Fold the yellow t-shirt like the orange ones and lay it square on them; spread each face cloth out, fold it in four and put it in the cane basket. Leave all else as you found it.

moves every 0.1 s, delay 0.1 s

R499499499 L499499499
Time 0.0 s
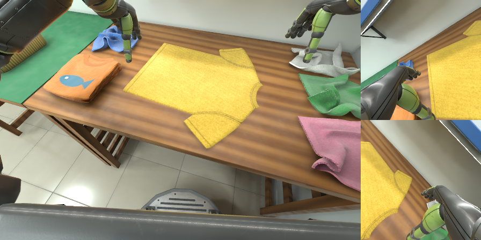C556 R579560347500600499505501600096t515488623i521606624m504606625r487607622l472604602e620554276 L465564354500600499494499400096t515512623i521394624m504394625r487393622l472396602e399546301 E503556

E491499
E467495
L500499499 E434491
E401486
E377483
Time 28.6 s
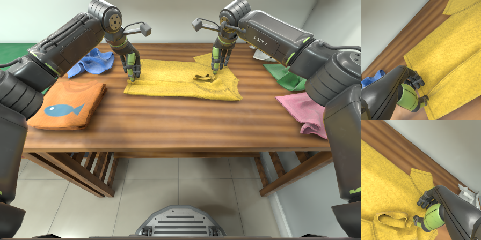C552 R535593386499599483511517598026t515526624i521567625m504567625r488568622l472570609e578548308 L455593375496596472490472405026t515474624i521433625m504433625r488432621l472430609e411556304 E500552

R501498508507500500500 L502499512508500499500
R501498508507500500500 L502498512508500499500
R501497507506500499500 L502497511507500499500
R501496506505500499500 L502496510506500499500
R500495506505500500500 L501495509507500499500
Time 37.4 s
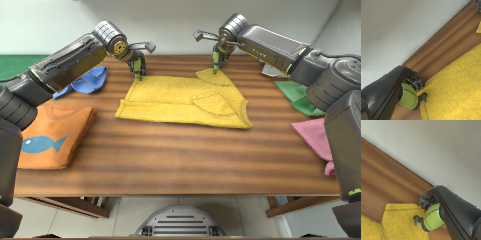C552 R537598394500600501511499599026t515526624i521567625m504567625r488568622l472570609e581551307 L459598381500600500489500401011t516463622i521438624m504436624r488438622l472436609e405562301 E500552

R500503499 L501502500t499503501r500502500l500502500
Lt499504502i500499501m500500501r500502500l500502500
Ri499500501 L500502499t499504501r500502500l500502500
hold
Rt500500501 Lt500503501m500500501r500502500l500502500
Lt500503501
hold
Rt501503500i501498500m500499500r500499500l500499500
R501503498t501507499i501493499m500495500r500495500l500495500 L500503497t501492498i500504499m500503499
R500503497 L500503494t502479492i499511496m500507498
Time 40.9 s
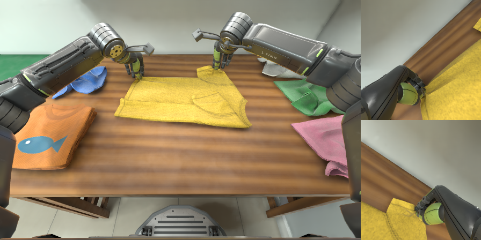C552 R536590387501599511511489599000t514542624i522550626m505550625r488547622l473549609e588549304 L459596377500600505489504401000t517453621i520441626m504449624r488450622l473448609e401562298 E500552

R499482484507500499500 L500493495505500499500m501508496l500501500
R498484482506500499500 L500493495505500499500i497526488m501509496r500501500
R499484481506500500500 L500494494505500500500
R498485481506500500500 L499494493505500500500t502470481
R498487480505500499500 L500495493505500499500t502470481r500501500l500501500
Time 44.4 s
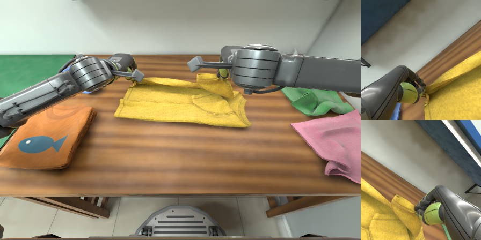C552 R532575348504592539510461592000t515542624i522550626m505550626r488547622l473549609e604543294 L456588366505591542490542410000t518450621i521440627m503452624r488453622l472451609e386568284 E500552

R499508482 L498501491506500500500
R499510482 L499502491506500500500e494501492
R499512482 L499503491506500499500e494503491
R499513483 L499504491506500499500
R498512485 L499504491506500499500
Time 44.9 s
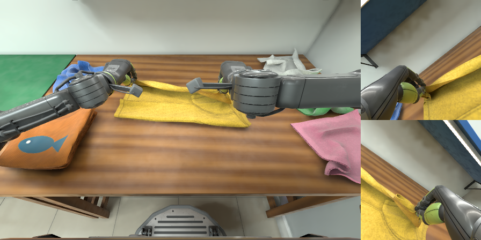C552 R531580338504592539510461592000t515542624i522550626m505550626r488547622l473549609e604545294 L456589362506585553490553416000t518450621i521440627m503452624r488453622l472451609e383570279 E500552

R499514486 L499504492507500499500
R499515487 L499504493507500500500
R499514489499500500500 L500503493507500500500
R499512491 L500503494506500499500
R500509493499500500500e499501501 L500503495504500499500
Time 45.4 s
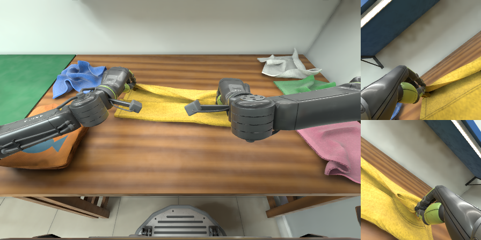C552 R531589331504592538510462592000t515542624i522550626m505550626r488547622l473549609e603550296 L455592358507577564491564424000t518450621i522440627m503452624r488453622l472451609e381576273 E500552

R500507495e500497501 L500501497503500500500
Re498496501
L500499499
hold
hold
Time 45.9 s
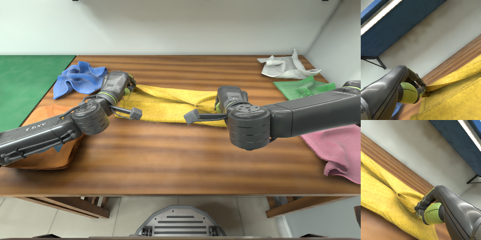C552 R530592330504593537510463592000t515542624i522550626m505550626r488547622l473549609e602550296 L455594357507574566491567426000t518450621i522440627m503452624r488453622l472451609e380577272 E500552

R501499499
hold
Ri496476488 Lm502507496
R500499499499500500500t505528485i497484492m499493495r499504500l499504501 L501498500498500500500t501481489i498522491m501502498r499496500l499496500
R500499499497500501500t502506496i499503499m499506498r499513501l497512501 L501497501496500500500t498502499i499507496m501491500r499486501l499490501
R500500499495500501500t501487501i499515500m499516501r500517500l500519500 L501496500494500501500t497520503i500494498m500483501r500483500l499479501
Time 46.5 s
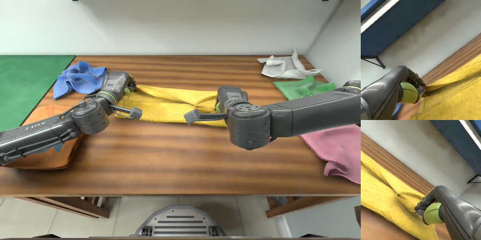C552 R530592329504593536510464593000t514543623i522551626m504551625r487549622l472551610e602550296 L455593358507576565491565425000t518450621i521439627m504451624r487451622l472449609e380576272 E500552

R501500498493500501500t501482501i499517500m500516500r500512500 L500496500492500501500t497525504i500494498m500482502l500484500
R500500497493500501500t501479502i499515499m500512501r501509499 L500497498490500501500t497526504i500492499m500486502r501491499l501492499
R499500496494500501500t500491501i500506500m500504500r500505500l501504500 L500498497490500501500t499510501i500496500m500495501r500495500l501497499
R499501496494500501500t500498500i500501500l500502500 L501499495490500501500t500502500m501500500
R499500496494500501500t500502500i500498500 L501499494490500501500t500497500m500502500
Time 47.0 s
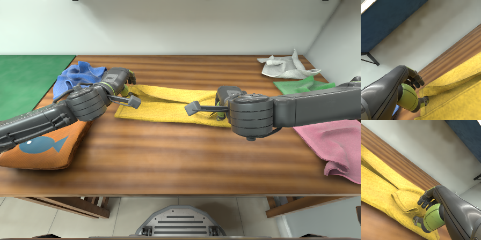C552 R530593328503597524511475596029t515524624i521569625m504568625r487567622l473569610e603549295 L455593357506586551490552415030t515476625i521432625m504431626r488433621l472431610e381572275 E500552

R499500495494500501500 L500499494490500502500t500498500m500501500
R499500494494500500500 L500499494490500502500
R499501493494500500500 L500499493490500501500
R498501492494500501500 L500499491490500501500
R498500491494500501500 L500499490490500501500
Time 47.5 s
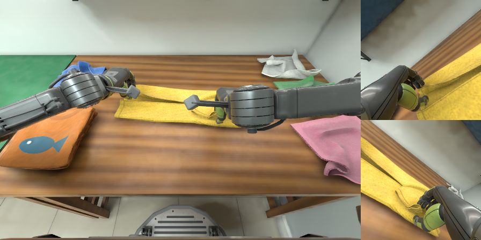C552 R529594325502599513511487599026t515526624i521567625m504568625r487567622l472570609e603548295 L455593353504594534489534407026t515474624i521432625m504433625r487432622l472430609e382569278 E500552

R499500491494500501500 L500499490490500501500
R499500490495500500500 L500499489490500501500
R499500489495500500500 L500499488491500501500
R498499487495500501500 L499498486491500501500
R499499485495500501500 L499498485491500501500
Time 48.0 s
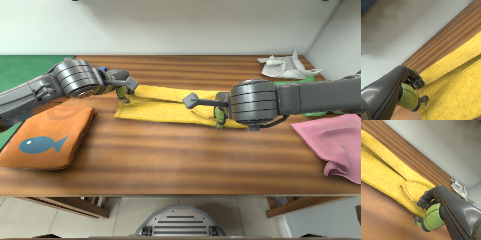C552 R528594319500600503511497599026t515526624i521567625m504568625r487567622l472570609e602548296 L455594346502599516489517402026t515474624i521432625m504433625r487432622l472430609e383566280 E500552

R499499485496500500500 L499499484492500501500e499491501
R499499486497500500500 L499499484493500501500e497492499
R500499489498500500500 L498498486495500501500
R501497492 L498497489497500501500
R503496494 L498496491498500501500
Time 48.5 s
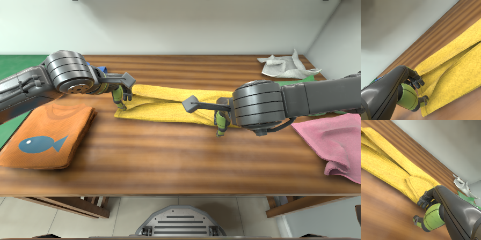C552 R528594313500600497511503599026t515526624i521567625m504568625r487567622l472570609e602547296 L454593338501600504489504401026t515474624i521432625m504433625r487432622l472430609e382562280 E500552

R505494495 L499494491498500500500
R508492496 L499492491
R510489496 L498490492499500500500
R512487497 L498487493
R514486497 L499486494
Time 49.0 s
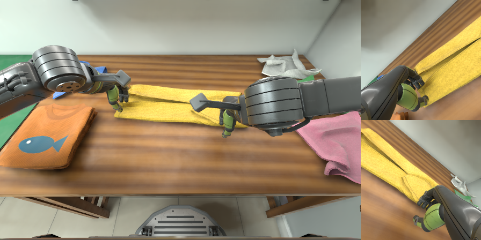C552 R532589310500600497511503599026t515526624i521567625m504568625r487567622l472570609e606544292 L452589333500600501489501401026t515474624i521432625m504433625r487432622l472430609e381559279 E500552

R515486498 L499486496
R514487499 L499487497499500500500
R511490499 L499490498
R507492499 L499493499
R504495499 L499495499
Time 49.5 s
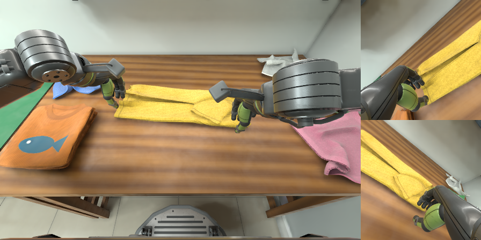C552 R538583310500600497511503599026t515526624i521567625m504568625r487567622l472570609e612542287 L452583332500600500489500401026t515474624i521432625m504433625r487432622l472430609e380557279 E500552

hold
hold
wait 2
R501499500500499500500t500495500i500505500m500505500r500506500l500506500 L507500502500503500500t500505500i500495500m500495500r500495500l500495500
R501499500500497500500t500493500i500507500m500507500r500508500l500507500 L515499505500506500500t500507500i500494500m500493500r500493500l500493500
R502500501501494500500 L523499508500510500500
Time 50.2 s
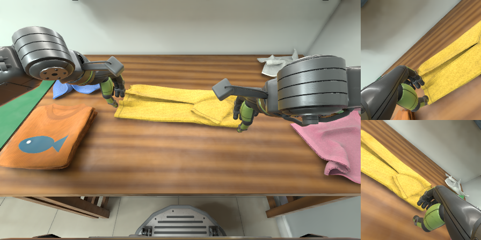C552 R539583310500600497510503599028t515525624i521568625m504569625r487569622l472571610e613542285 L453583333500600500487500401028t515475624i521431625m504431625r487431622l472429610e381557280 E500552

R503500501501493500500 L528499510500513501500
R504499501501493500500 L531499511500514501500
R503499501501492501500 L531499510500514500500
R503499501501492500500 L530499509501514499500
R503499502501492500500 L530499509501514500500
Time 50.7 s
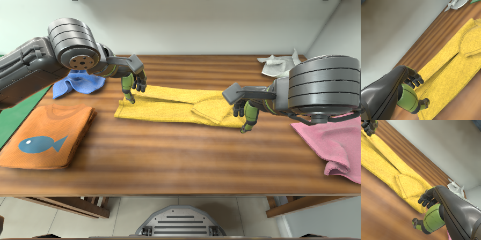C552 R540583311500600498498502600040t515519624i521574625m504575626r487575622l472577610e617544280 L467583338500600499465499407040t515481624i521426625m504426625r487425622l472424609e390558290 E500552

R502499502501492500500 L530499509500514500500e519498516
R502499502501492500500 L530499509500514500500
R502499502501492500500 L530499508501514500500
R502499503500492501500 L530499507500514500500
R502499503500492501500 L529499507500514499500
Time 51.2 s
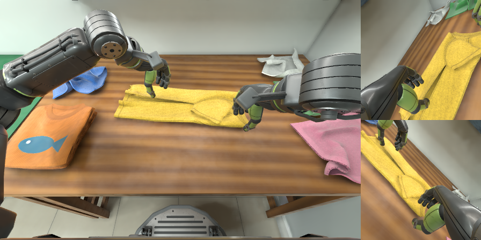C552 R542583313500600500482500598040t515519624i521574625m504575626r487575622l472577610e621546275 L484583343499600500441500419040t515481624i521426625m504426625r487425622l472424609e401558299 E500552

R502499502501492500500 L529499507500514499500
R502499502501492500500 L529499506501514500500
R502499503500492500500 L530499505501514500500
R502499503500492500500 L529499505501514500500
R501499504500492500500 L528499505501514500500
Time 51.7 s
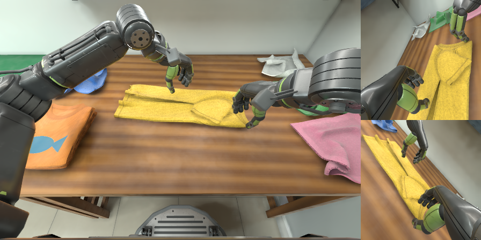C552 R543583315500600500468500595040t515519624i521574625m504575626r487575622l472577610e624548270 L500583347499600500422499438040t515481624i521426625m504426625r487425622l472424609e414559306 E500552

R501499504500492500500 L528500504501515500500
R500500504500491500500 L528500504501515500500
R500501504500491500500 L528500504501515500500
R501501505500491500500 L527500504502515500500
R501501505500491500500 L527501504502515500500
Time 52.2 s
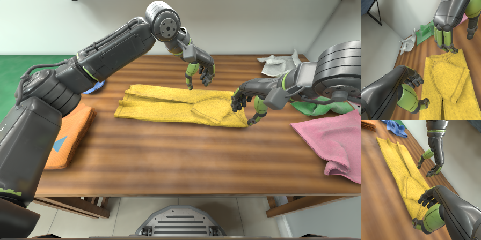C552 R544583317500600499451501587040t515519624i521574625m504575626r487575622l472577610e625549267 L518584350499600502406499465040t515481624i521426625m504426625r487425622l472424609e433559311 E500552

R501502505500491500500 L528502503502514500500
R501502505501491500500 L528503503502514500500
R500503506501492500500 L528503503502513500500
R500503506500492500500 L529503502501513500500e535491499
R500504505500492500500 L529504501501512500500e535486498
